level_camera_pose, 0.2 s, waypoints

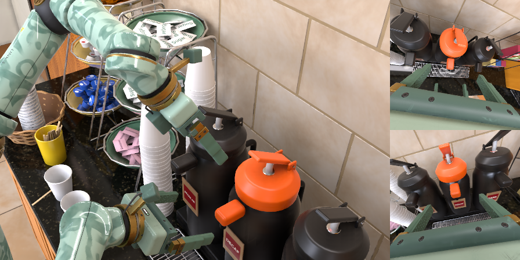R -16 648 530, 74 46 49, 55 0 -83, 110. L 12 515 591, 52 85 4, 44 -22 -87, 110. Camera 1027, 0 64 77, 100 1 0
R496662382574546549555500417110 L503629398552585504544478413110

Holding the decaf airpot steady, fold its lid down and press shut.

done
